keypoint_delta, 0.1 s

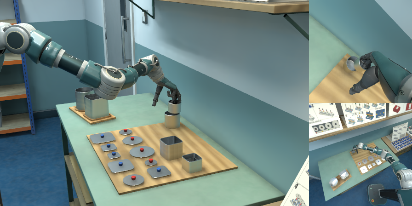R 40 548 1653, -8 100 1, 88 6 47, 83, tips 15 -12 123, 21 103 125, 3 68 122, -13 104 123, -21 37 55. Base. Camera 1510, -1 32 95, 100 2 0

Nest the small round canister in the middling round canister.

R492504519504501501494499500t500500500i501503499m501495498r498502499l500499500 B500500500
